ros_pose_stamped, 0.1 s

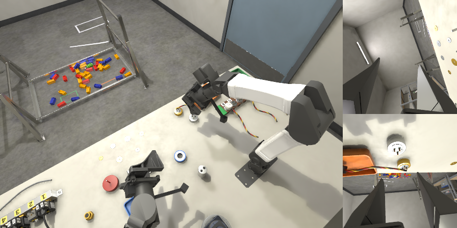R 397 -254 101, 54 18 -82, -31 95 1, 64. L 292 52 185, 93 -34 -13, 8 55 -83, 74. Camera 68 84 752, 48 -29 -83, -60 -80 -7
right_pose: {position: {x: 0.3972, y: -0.2536, z: 0.1012}, orientation: {x: -0.150, y: 0.943, z: 0.050, w: 0.293}}
right_gripper: {position: 0.0640}
left_pose: {position: {x: 0.2920, y: 0.0525, z: 0.1852}, orientation: {x: -0.239, y: 0.713, z: -0.412, w: 0.515}}
left_gripper: {position: 0.0740}

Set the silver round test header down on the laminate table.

right_pose: {position: {x: 0.3960, y: -0.2541, z: 0.1140}, orientation: {x: -0.150, y: 0.943, z: 0.050, w: 0.293}}
right_gripper: {position: 0.0637}
left_pose: {position: {x: 0.2919, y: 0.0525, z: 0.1849}, orientation: {x: -0.239, y: 0.712, z: -0.412, w: 0.516}}
